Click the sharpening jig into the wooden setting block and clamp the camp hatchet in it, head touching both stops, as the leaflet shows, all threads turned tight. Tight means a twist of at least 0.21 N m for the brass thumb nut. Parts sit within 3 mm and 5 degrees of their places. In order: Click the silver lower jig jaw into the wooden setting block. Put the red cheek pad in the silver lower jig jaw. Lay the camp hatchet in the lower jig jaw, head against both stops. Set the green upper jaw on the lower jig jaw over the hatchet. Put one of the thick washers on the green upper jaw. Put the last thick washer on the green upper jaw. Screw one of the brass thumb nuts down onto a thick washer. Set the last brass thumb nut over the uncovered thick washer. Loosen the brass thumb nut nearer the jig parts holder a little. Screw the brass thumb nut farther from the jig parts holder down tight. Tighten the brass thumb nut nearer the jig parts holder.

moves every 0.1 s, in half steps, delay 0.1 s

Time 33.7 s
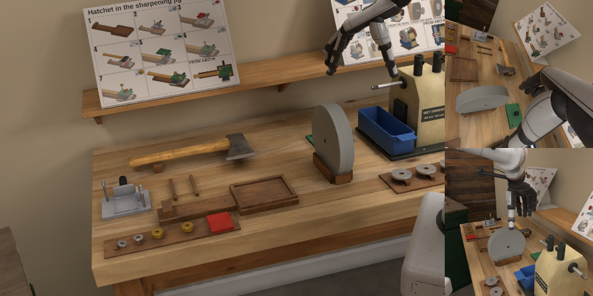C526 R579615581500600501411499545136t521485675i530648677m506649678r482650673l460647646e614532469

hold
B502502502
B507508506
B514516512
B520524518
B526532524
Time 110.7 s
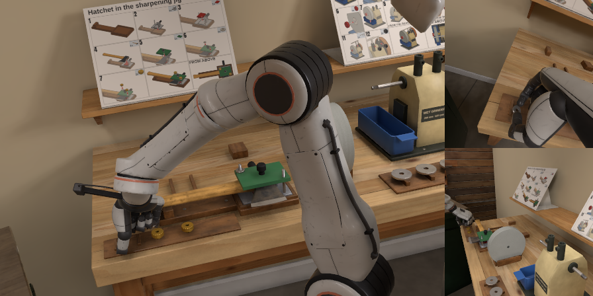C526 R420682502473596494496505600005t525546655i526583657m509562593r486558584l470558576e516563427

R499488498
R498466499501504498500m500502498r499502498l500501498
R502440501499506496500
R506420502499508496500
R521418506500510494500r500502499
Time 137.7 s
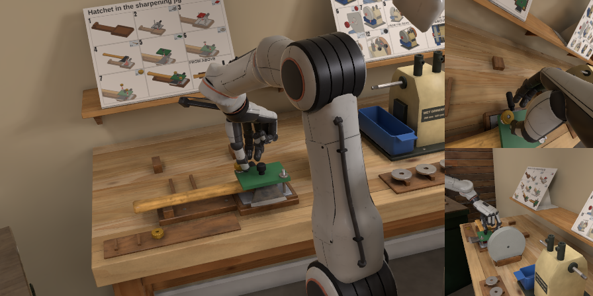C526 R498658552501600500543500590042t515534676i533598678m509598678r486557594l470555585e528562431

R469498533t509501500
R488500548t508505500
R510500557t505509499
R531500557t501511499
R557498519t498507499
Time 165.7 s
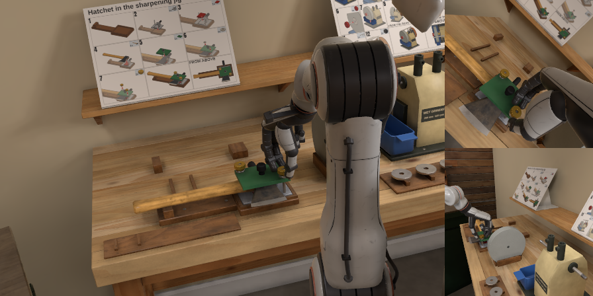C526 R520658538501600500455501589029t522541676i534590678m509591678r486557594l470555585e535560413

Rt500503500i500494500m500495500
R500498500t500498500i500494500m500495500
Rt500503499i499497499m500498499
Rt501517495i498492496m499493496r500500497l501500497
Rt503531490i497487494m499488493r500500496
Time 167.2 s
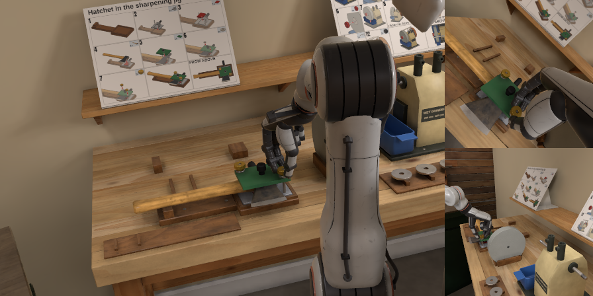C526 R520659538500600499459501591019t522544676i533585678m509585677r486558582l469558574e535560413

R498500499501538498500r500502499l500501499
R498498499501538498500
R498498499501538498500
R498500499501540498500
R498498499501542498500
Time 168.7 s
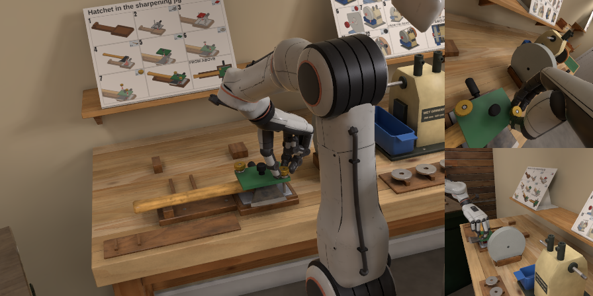C526 R520659538500600501578500562019t520544676i533584678m509586678r486560580l469560572e532561422

R500498500498556499500
R501498498498554499500
R501498498498548499500
R501498498498538499500t507532488m499484492r499501499
R501496498498520499500
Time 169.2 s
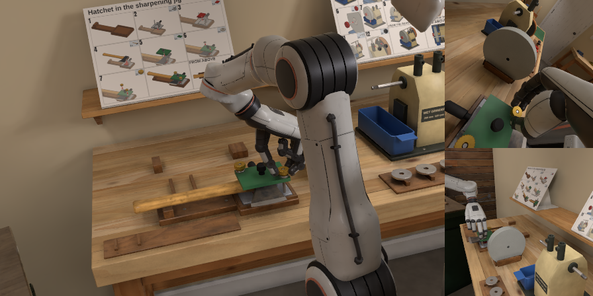C526 R520659538500600501599500517019t518545676i533584678m509586678r486560580l469560572e526563436

hold
hold
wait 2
Rt508532489r500501500
R501494496
hold
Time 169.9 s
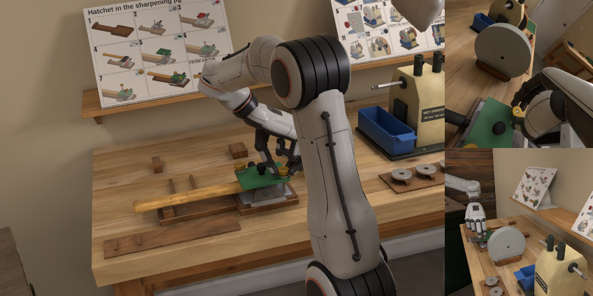C526 R520659538500600500600500509019t519545676i533584678m508586678r485561579l469560572e525564439

hold
R501494498500510500500
R501494498500518500500
R501494498500518500500
R501494498500518500500t508532488
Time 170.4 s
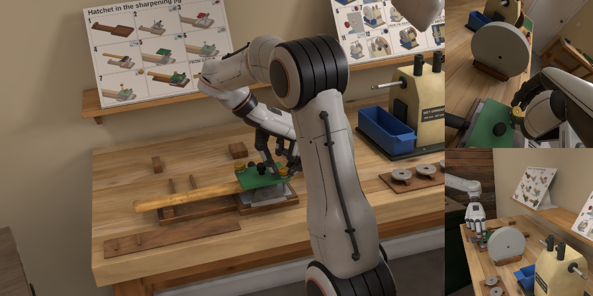C526 R520659538500600500600500502019t519545676i533584678m508586678r485561579l469560572e524565441

hold
hold
R501496498t506525492i498488496m500488495
R501498498500496500500t502508498i499496499m500496499
R501496498498484499500t500499500i500501500m500501500
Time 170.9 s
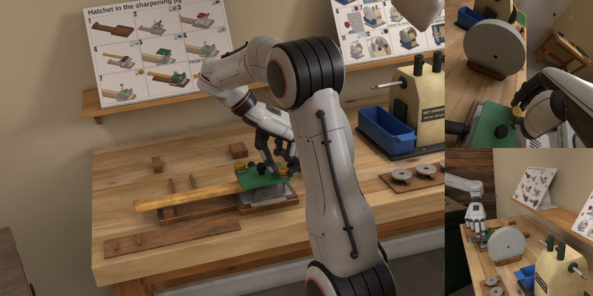C526 R520659538500600500600500495019t519545676i534584678m508586678r485561579l469560572e524566443

R501494498498470499500t500499500i500501500
R499494498500450500500t500499500i500502500m500502500
R499496496502428501500t500499500i500502500m500502500
R499498496501412502500t500495500i500507500m500506500r500499502l500499502
R499500496499406502500t501494500i500508500m500506500r500500505l500500504
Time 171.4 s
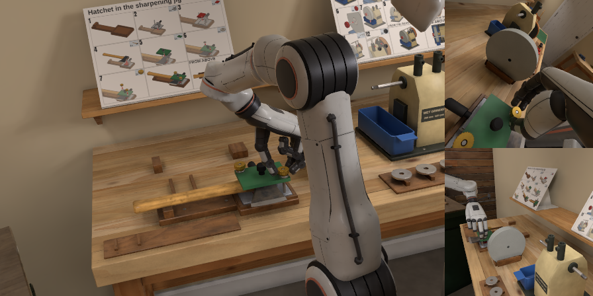C526 R520658538501600499595500533025t520541676i534587678m508589678r485561579l469560572e528562432

R501498496501410502500t501497500i500506500r500497508l501498505
R499498496501418502500t501500500m501502500r500499505l502497508
R499498496501428502500r500496506l501498505
R499500496503442503500r500497505
R501498498503454503500r500498504l500500502
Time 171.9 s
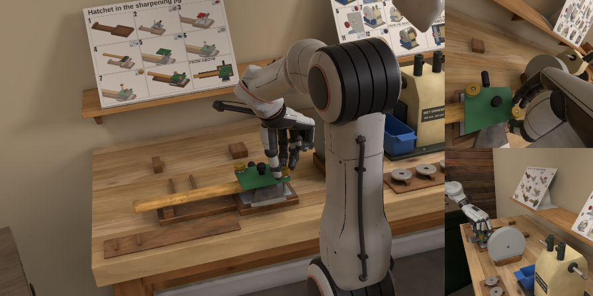C526 R520658537501600498542502591036t521537676i534595678m509595678r486558588l469556581e536560413

R501498498501458502500r500500503
R501498498501458502500r500501502l501500502
R501500498501460502500l501499502
R501500498501460502500r500501501
R501500498499462502500
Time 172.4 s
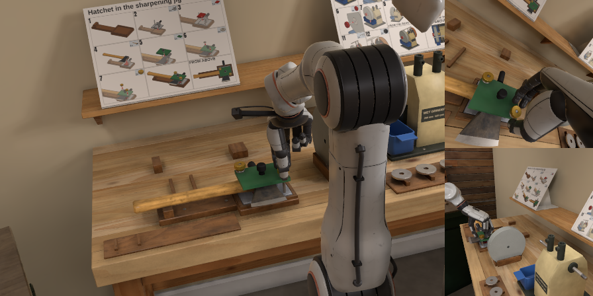C526 R520658537501600499502501600036t521538676i534595678m509595678r486557593l470556584e536560408

R500500500499462502500
R500500500499462502500
R500502500499462502500i500498500m500498500
R498500499499462504500t501504501i500494500m500495500
R498500499499464504500m500495500
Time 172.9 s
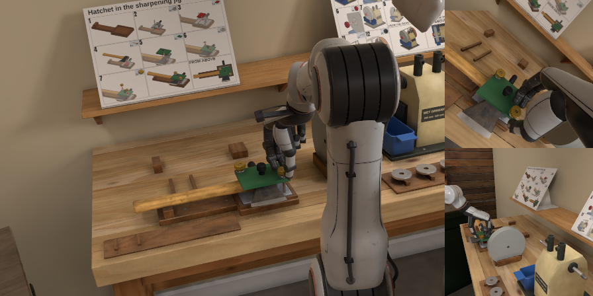C526 R520658537502600499466501594036t521538676i534594678m509595678r486557594l470556584e535560411

R501500498499476502500t501505500i500494500m500494500
R500500500501490502500t500506500i500494500m500494500
R499500498t500506500i500494500m500494500
R499500498t500503499i500497499m500498499
Rt501515495i498492497m499493496r500500497l500500498
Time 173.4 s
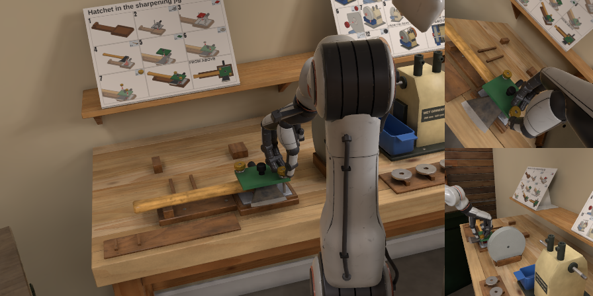C526 R520658538500600500449500586023t521543678i534586679m509587679r486557594l470556584e535560414

Rt503528490i497486495m499487494r500500496l501500496
Rt504535487i497483494m499484493r500500496l501501496
Rr500500496l501501496
Ri497483494m499483493r500500496l501501496
Rr500501496
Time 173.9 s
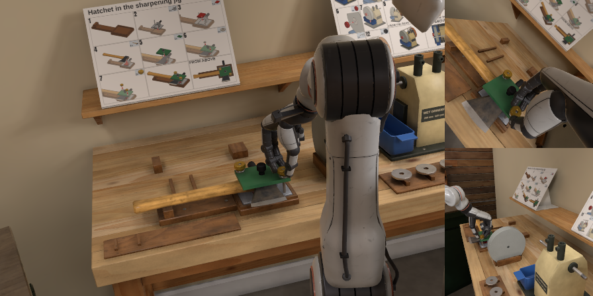C526 R520658537500600500449500586019t521545676i534585678m509586678r486557589l470556580e535560415

Rr500501496l500501497
Rr500501496l500501497
hold
R496500501r499501497l500501497
hold
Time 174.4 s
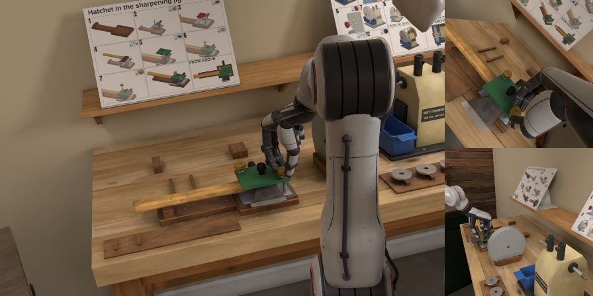C526 R520658537500600500449500586019t521545676i534584678m508586678r486558583l470558575e535560414

Rr499502498l500501498
R498502499
hold
R498500499500504500500t505535487m500485493r500502499
R498500499500520500500
R498502499498534499500
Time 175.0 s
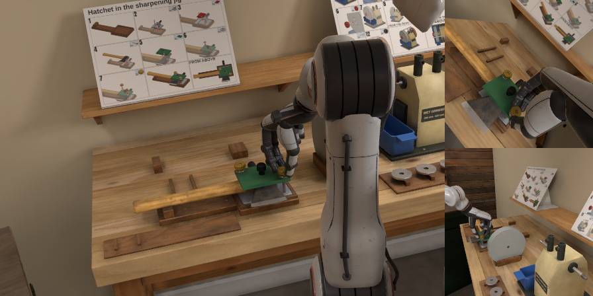C526 R520658538500600500450500587019t520545676i534584678m508585678r486560580l469559572e535560414

R498502499501538498500
R498502499501540498500
R498502499501540498500t510534487m499483492
R498502501501540498500
R500500500501540498500
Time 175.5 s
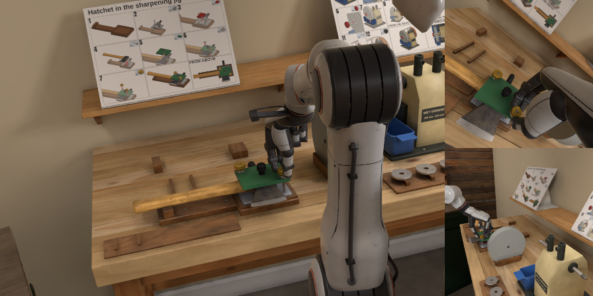C526 R520658537500600499482501598018t516545676i535583678m508586678r486561580l469559572e535560409

R500500500501542498500t513534487
R499500502501542498500
R499500502501544498500
R500500500499548498500
R502500501499554496500
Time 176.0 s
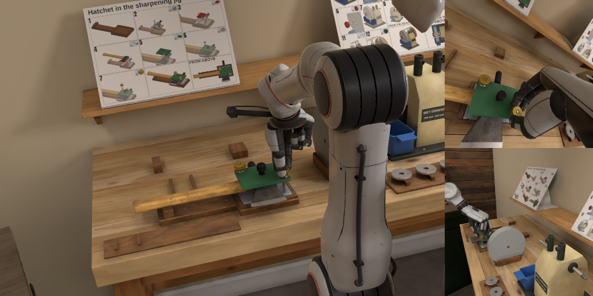C526 R519658537499600500520500598018t521546676i535582678m508587678r486561580l469559572e536560408

R502500501499558496500
R502500501501558498500
R502500501499558498500
R502500499499556498500
R502500499498544499500t509533488i496485494m500481492
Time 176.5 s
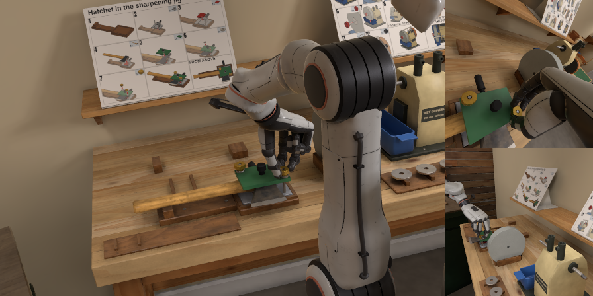C526 R519658538500600501566500575018t520546676i535582678m508587678r486561580l469559572e534560418

R502500499498530499500
R502498499498524499500
R501498498500494500500
Rt513534487m498479490
hold
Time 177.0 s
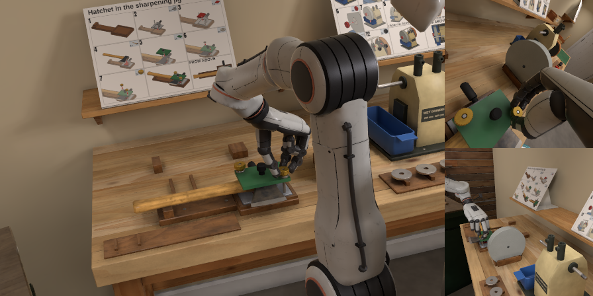C526 R519658538500600501581499559018t518546676i535582677m510588679r486561580l469559572e532561423

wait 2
R501496498t509523493i497490496m500487494
R501492498500500500500t502505499i499498499m500497499
R501484498500490500500t500499500i500501500m500501500
R501474498500480500500t500499500i500501500m500501500
R498468499500470500500t500499500i500501500m500502500
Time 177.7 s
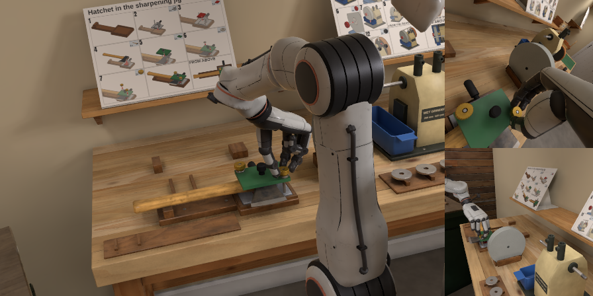C526 R519658538500600500576500564021t519544676i535584678m509589679r486561580l469559572e533560421

R493472502500464500500t500497500i500505500m500503500r500499502l500499502
R486478504499462502500t501493500i500510500m500507499r500500505
R482484505501462502500t502495500i499509500m500505499r500498505l501497507
R477490508502462501500r500495506l501498505
R472496510500462500500i499502500r500497506l502497505
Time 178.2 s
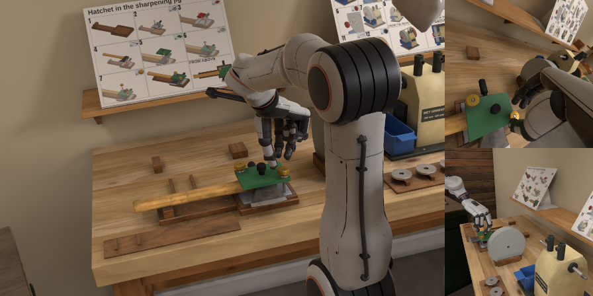C526 R517651539500600500552500586034t520538676i534593678m509595678r486560584l469557575e536560413

R469498512499464502500r500498505l501498504
R467498513501462502500
R467498513501462502500r500500503l500500502
R469500514501462502500l500501502
R469500514501462502500r500501502
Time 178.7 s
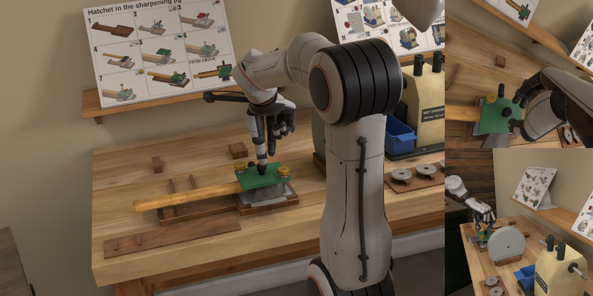C526 R509650542500600500518500598036t521538676i533595678m509595678r486556591l470554582e536560413

R467500511501462502500r500501502l500501502
R467500511501462502500
R467500513499462502500
R467500513499462502500l501500500
R467502513501462502500
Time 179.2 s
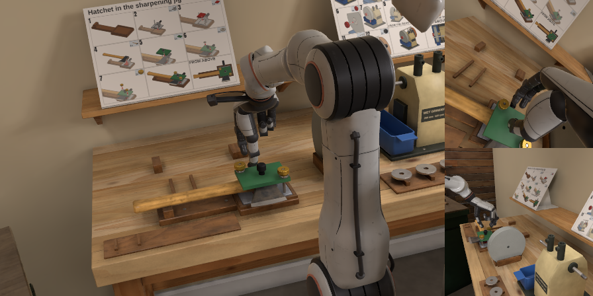C526 R500650546501600500481500598036t521538676i533595678m509595678r486557594l469556585e534560418

R472504510501464504500
R477510508499462504500
R484520504499462502500
R493528502499464502500t501502500i500499500m500498500
R498532499499474504500t501504500i500497500m500496500
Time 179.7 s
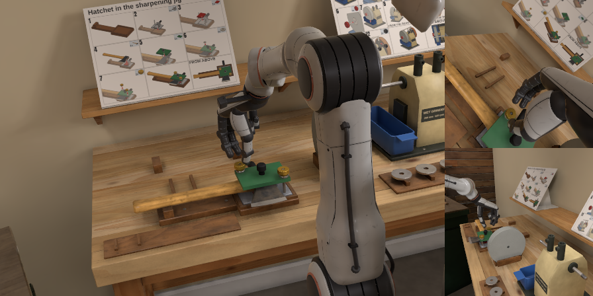C526 R493652549501600500448500585036t521538676i533595678m509595678r486557594l470556585e533561426

R499528498499484504500m500496500
R499518498499492502500t500503500i500497500m500496500
Rt500503500i500497500m500496500
Rt500499500i500497500m500496500
Ri500496500m500495500
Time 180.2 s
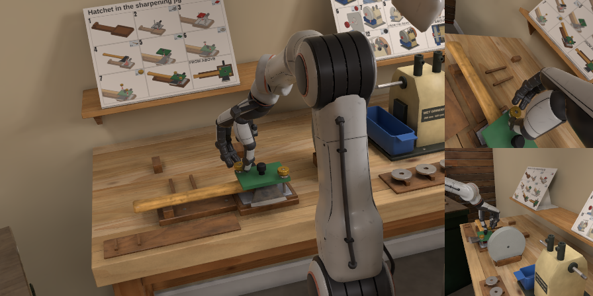C526 R493658549500600500436500577027t522541676i533591678m509590678r486557594l470556585e533562430

Ri500496500m500495500
Ri500496500m500495500
Ri500496500m500501500
Rt500501500i500501500m500499499
Rt501514497i499495498m500493497r500500498l500500498
Rt502524493i498490496m500488495r500500496l500500496
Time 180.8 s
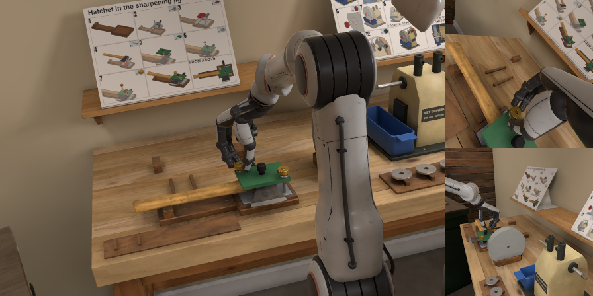C526 R493658549500600500436500577024t521540676i534586678m509585678r486557594l470556585e533562430

Rt502520494i498491497m500490496r500500496l501501496
Rt502522493i498490497m499489495r500500496l501501496
R499498498500510500500m499488495r500500496l501501496
R499498498500526500500r500500496
R499498498500536500500r500501496l500501497
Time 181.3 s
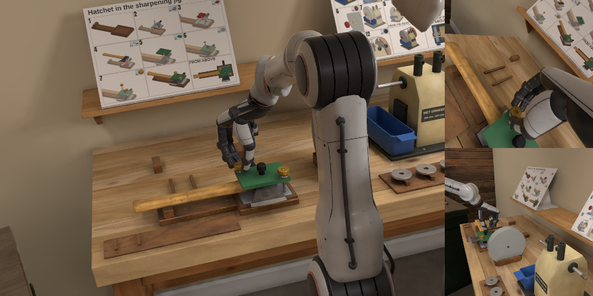C526 R493658549500600500440500580020t521544676i533585677m509584677r486557587l470557578e533562430

R499498498501540498500t504525492i498489496m499486494r500501496l500501497
R501498498501542498500t505528491i498488496m499484493r500501496l500501497
R501498498501540498500t506531489i498486495m499483492r499501496l500501497
R501498498501540498500t507531489r499501497
R498498499501542498500r499502498l500501498
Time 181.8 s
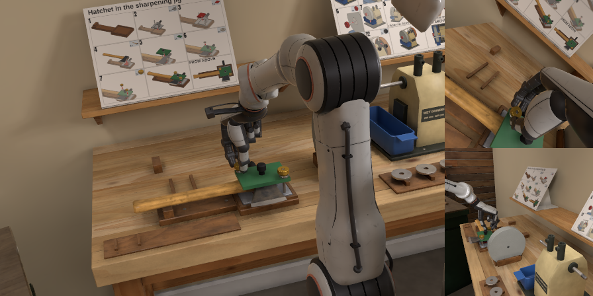C526 R493658549499600500473500596019t518544676i534584677m508585678r486558581l469559573e533561425

R498498499501542498500m500482492l500501499
R499498498501546498500
R499498498501550498500t509531489r500502499
R498498499501554498500
R498498499499558498500
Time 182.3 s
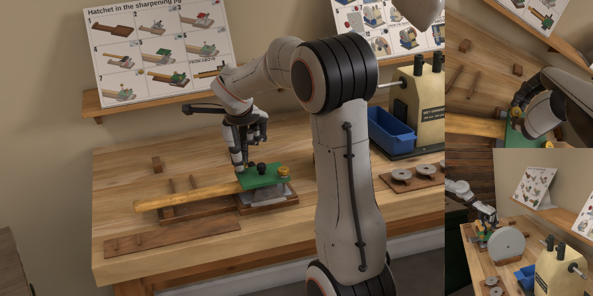C526 R493658549499600500516500599019t518544676i534583677m510585678r486561579l469560572e531561425

R498498499499560498500
R498498499499560498500
R498498499499562498500t511531489m498481491
R498498499499562498500
R498496499499562498500
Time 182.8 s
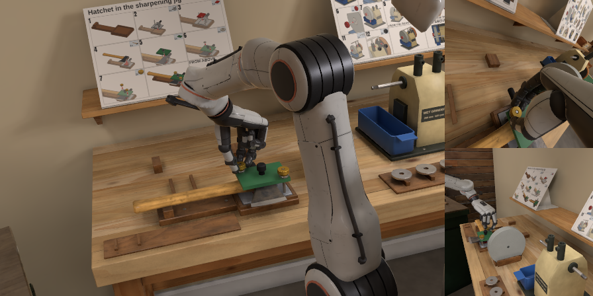C526 R493658549499600500566500575019t518544676i534583677m509585678r486561579l469560572e525563434

R498496499498560499500
R498496499498556499500
R498496499500548500500
R498496499500530500500t512531489
hold
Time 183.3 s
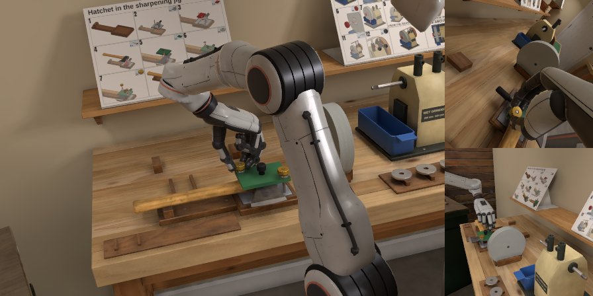C526 R493658549499600501593500536019t518544676i534583677m509586678r486561579l469560572e516568446

R501498498500496500500
hold
Rt513531489m499480490
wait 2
R501496498t508519494i498492497m499488494
R501490498t501503499i500499499m500498499
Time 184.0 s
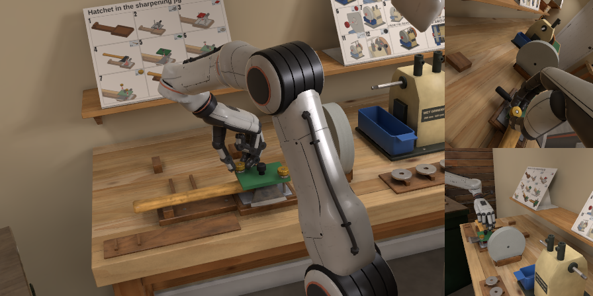C526 R493658549500600501593500538019t519544676i534583677m509585678r486561579l469560572e516568446

R501476498t500499500i500501500m500501500
R501456498
R506434500t500499500i500501500m500500499
R515424500t500495500i500507500m500507500r500499502l500499502
R532424505t501490501i500513501m500512500r500497509l501497508
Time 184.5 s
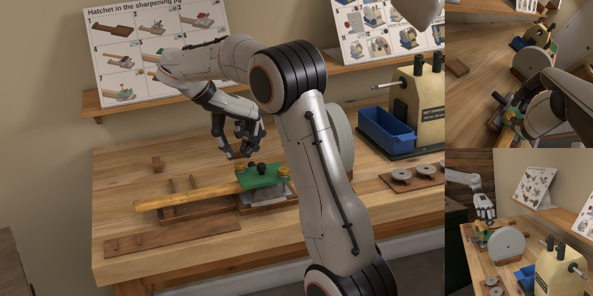C526 R494648549499600501593500537022t519542676i534585677m509587678r486561579l469560572e517567445

R545428509t502486501i500517501m500516500r500499507l501498505
R553434512t502483501i500518501m500517500r500499504l501498507
R551440511t501483500i500518500m500517500r500497505l501499506
R540454506t500487500i499514500m500513500r500497505
R528468504t500493500
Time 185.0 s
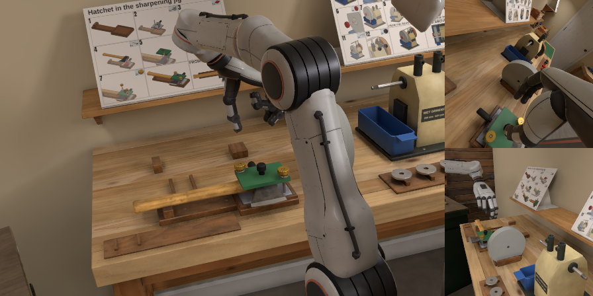C526 R506630552499600501593501537071t521520677i534612678m509613678r486557590l470556583e522566442

R514484502t500498500r500500502l500500501
Rr500501502
Rr500501502
hold
hold
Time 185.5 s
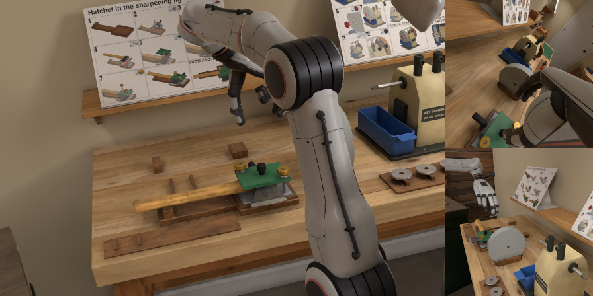C526 R508627553499600501593500537080t521516677i533617678m509617678r486557593l469556584e523565441

hold
hold
hold
hold
hold
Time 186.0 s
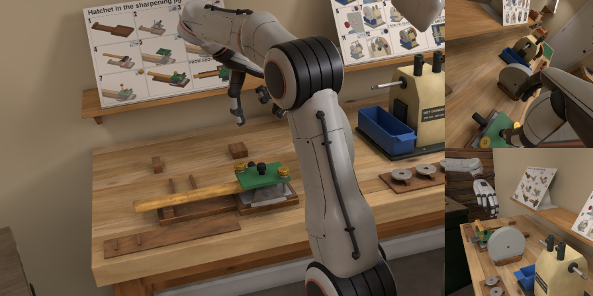C526 R508627553500600501593500537080t521516677i533617678m509617678r486557594l469556584e523565441

hold
hold
hold
hold
hold
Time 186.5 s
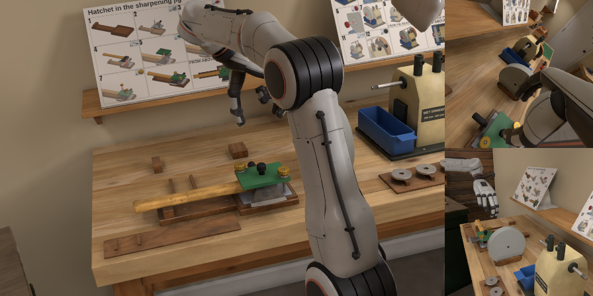C526 R508627553500600501593500537080t521516677i533617678m509617678r486557594l469556584e523565441

done
